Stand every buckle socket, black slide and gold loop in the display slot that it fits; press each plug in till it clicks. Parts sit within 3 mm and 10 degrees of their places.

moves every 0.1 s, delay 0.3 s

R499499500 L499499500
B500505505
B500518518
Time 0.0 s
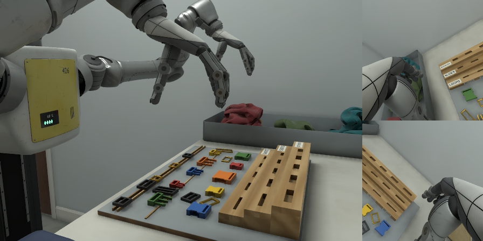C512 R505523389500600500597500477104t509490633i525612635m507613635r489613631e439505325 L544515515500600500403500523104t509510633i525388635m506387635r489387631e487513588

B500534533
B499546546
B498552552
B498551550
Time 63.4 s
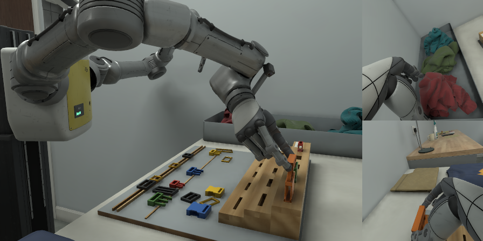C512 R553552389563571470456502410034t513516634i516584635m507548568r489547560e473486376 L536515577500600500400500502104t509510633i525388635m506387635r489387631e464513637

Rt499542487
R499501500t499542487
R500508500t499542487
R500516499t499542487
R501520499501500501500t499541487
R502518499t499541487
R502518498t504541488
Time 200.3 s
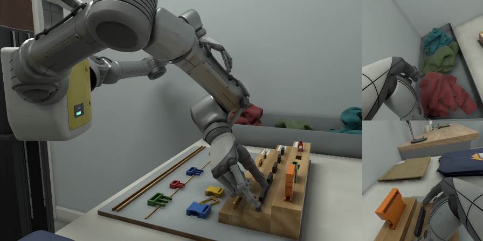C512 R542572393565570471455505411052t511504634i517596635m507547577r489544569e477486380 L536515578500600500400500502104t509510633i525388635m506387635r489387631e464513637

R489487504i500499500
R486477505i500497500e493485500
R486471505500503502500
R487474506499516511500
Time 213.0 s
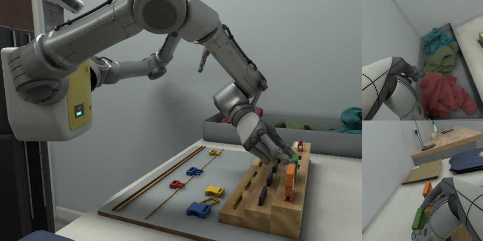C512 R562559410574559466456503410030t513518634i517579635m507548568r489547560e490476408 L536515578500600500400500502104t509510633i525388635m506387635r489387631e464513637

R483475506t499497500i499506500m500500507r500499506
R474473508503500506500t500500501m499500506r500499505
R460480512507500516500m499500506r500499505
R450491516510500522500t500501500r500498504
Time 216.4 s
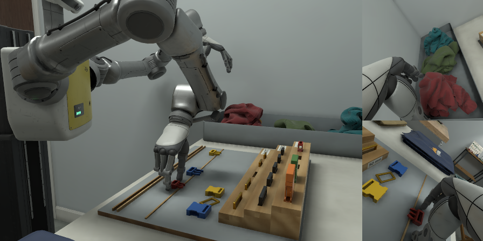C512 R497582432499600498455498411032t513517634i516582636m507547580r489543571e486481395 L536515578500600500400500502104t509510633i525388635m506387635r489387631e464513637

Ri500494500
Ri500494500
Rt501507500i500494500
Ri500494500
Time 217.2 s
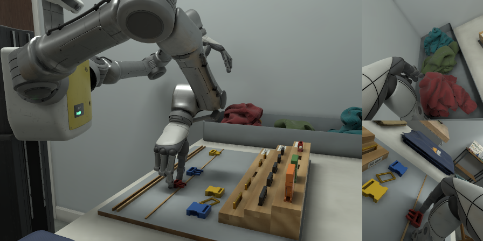C512 R497581432499600498455498411024t513518635i517569636m507547580r489543571e486481395 L535515578500600500400500502104t509510633i525388635m506387635r489387631e464513637

Rt501506499i500499500
Rt502513498i501495498m500500499r500500499
Rt502520496i502489495m500500496r500500497
Rt503524495i503485494
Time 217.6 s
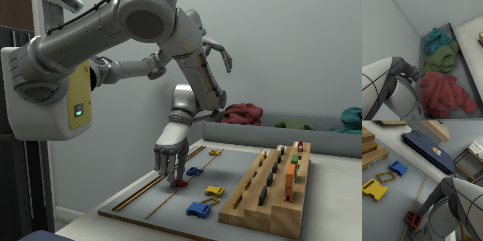C512 R497581432499600499455498411020t513519635i517562636m507547580r489543571e486481395 L536515578500600500400500502104t509510633i525388635m506387635r489387631e464513637

R500497497499501500500t502523495m500500497r500500497
R502489497499503500500t502523495m500500497r500500497
R507483498500513500500t502518497i501487495m500500497r500500497
R513482498500529500500t502516497i501488495m500500497r500501497e496499495
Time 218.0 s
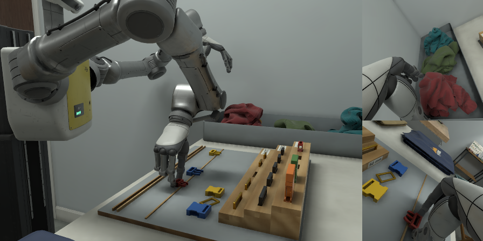C512 R497581432499600498455498411018t514520634i518560635m507547577r489543569e486481395 L536515578500600500400500502104t509510633i525388635m506387635r489387631e464513637

R518488497500541500500t501513498i501489496m500500497r500501497e498505494
R521495497500545500500t502515497i502487495m500500497r500501497
R521502496500545500500t501517497i502485495m500500497r500501497
R519509496500545500500t502519496i503483493m500500497
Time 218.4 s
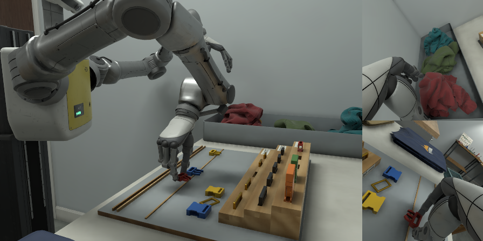C512 R500576431499600498437498422016t514523634i517562635m507547574r489544565e484480393 L535515578500600500400500502104t509510633i525388635m506387635r489387631e464513637

R514514497500536499500t502519496m500500497r500501498
R508517498500518499500t502519496i503482493m500501498r500501499
R503514499t502519496i502483494r500501499
Rt501517497i501486495m500501499
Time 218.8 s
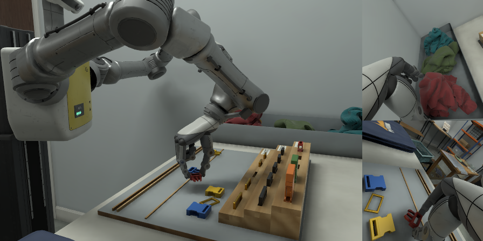C512 R509576431497600499403497477016t514523634i517562635m507548570r489545561e484486389 L536515578500600500400500502104t509510633i525388635m506387635r489387631e464513637

Rt501511498i501490496
Rt501512498i502487495
R499500500500500500500t501514498i502486495
Rt501507499i501493498
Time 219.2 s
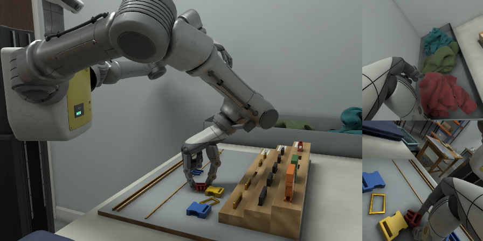C512 R512581430497600499400497493016t514523634i517563636m507549568r489546560e484491388 L536515578500600500400500502104t509510633i525388635m506387635r489387631e464513637

Rt500501500i500500501
Rt500499500i500501500
hold
Rt500499500i500500499
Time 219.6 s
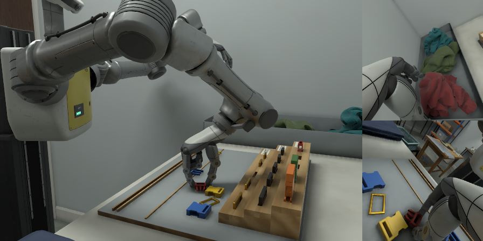C512 R512581430498600499400498494017t514523634i517563635m507549568r489546560e484490388 L536515577500600500400500502104t509510633i525388635m506387635r489387631e464513637

Rt500498500i500500499
Rt499494500i499504500m500500501r500500501
Rt499491499i499513499m500500502r500498505
Rt498488499i499517499m500498507r500499506
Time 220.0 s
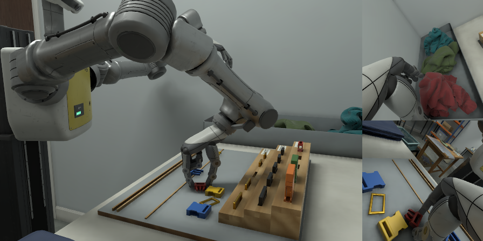C512 R512581430498600499400498493019t514522634i517565636m507549568r489546560e484490388 L536515578500600500400500502104t509510633i525388635m506387635r489387631e464513637

Ri500512500m500499505r500499506
Rt499494500m500498508r500499506
Ri500500501m500500506
Rt500501501i500499500m500500506r500499503
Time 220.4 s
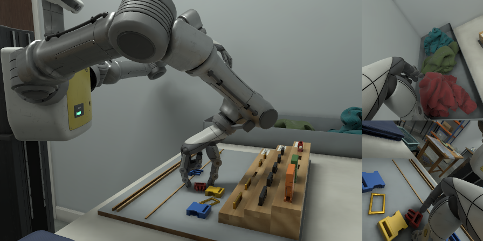C512 R512582430498600499400498493031t513515633i516576635m507548570r489545564e484491388 L536515578500600500400500502104t509510633i525388635m506387635r489387631e464513637

Rt500503501
Rr500500501
Rt501504500
Rt501504500
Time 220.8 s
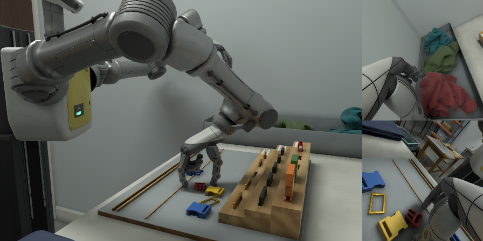C512 R512582430498600499400498493038t512510634i516581636m507547579r489544570e484491388 L535515577500600500400500502104t509510633i525388635m506387635r489387631e464513637

Rt501505500
Rt501505500
hold
hold
Rt501504500
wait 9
Rt501503499
hold
Rt500502499
hold
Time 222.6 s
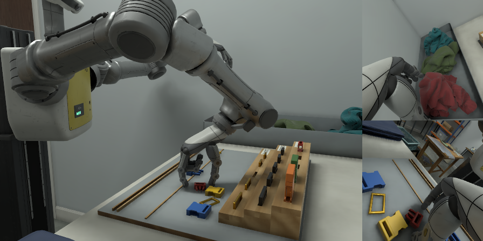C512 R512581430498600499400498493032t513516634i516581635m507547580r489544571e484490388 L536515578500600500400500502104t509510633i525388635m506387635r489387631e464513637

Rt500499500
hold
Rt500499501
Rt500498501
hold
Rt500497500
hold
Rt499497500
Rt499497500
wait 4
Rt499497501
hold
hold
R500499500
R500493500501498500500
R500483500502494500500t500499499e500490504
R500481499504484501500t500503499
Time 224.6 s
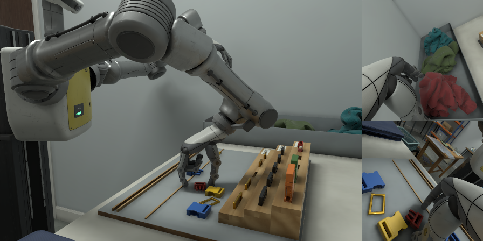C512 R512581430498600499400498493034t513514635i516581635m507547580r489544571e484490388 L535515577500600500400500502104t509510633i525388635m506387635r489387631e464513637

R501487499507470502500t501504499
R501495499509460504500t501504500
R502497499509456506500t501503500
R502498499509455507500t500503500e508495515
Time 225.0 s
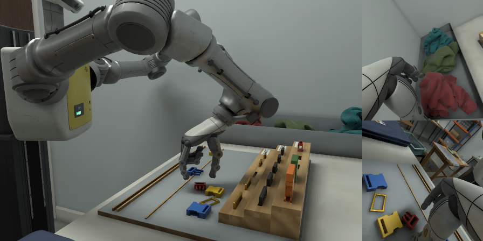C512 R512576430497600503403497477034t513514634i516581635m507547580r489544571e484487388 L535515577500600500400500502104t509510633i525388635m506387635r489387631e464513637

R502498500507456508500t500503500
R502498501505456509500t501503500
R502499502504456510500
R502499502503456511500
